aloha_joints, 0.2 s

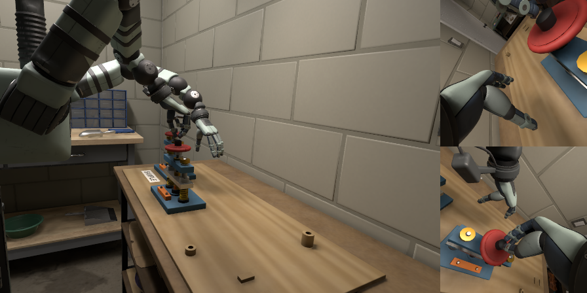R joints 150 17 62 130 69 -8 29, 423 -104 225, 0 0 -100, 97 -26 1, 2, tips 13 30 104, 21 45 106, 6 44 106, -9 33 55. L joints 118 10 57 81 23 -27 -77, 541 -62 153, 5 0 -100, -22 98 -2, 81, tips 12 13 102, 17 -89 104, 4 -92 104, -11 -93 101. Torso joints 738. Base. Camera 145 -887 353, 47 86 -19, 88 -47 6
[2.061, 0.167, 0.987, 1.408, 0.400, -0.467, -1.339, 1.00, 0.012, 0.013, 0.102, 0.017, -0.089, 0.104, 0.004, -0.092, 0.104, -0.011, -0.093, 0.101, 2.623, 0.301, 1.075, 2.265, 1.196, -0.132, 0.506, 0.02, 0.013, 0.030, 0.104, 0.021, 0.045, 0.106, 0.006, 0.044, 0.106, -0.009, 0.033, 0.055, 0.738, 0.000, 0.000, 0.000]

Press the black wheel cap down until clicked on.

[2.061, 0.167, 0.987, 1.408, 0.400, -0.467, -1.339, 1.00, 0.012, 0.012, 0.102, 0.018, -0.092, 0.103, 0.004, -0.092, 0.104, -0.010, -0.093, 0.101, 2.623, 0.301, 1.075, 2.265, 1.196, -0.132, 0.506, 0.00, 0.013, 0.035, 0.104, 0.020, 0.042, 0.106, 0.006, 0.042, 0.106, -0.009, 0.033, 0.055, 0.738, 0.000, 0.000, 0.000]
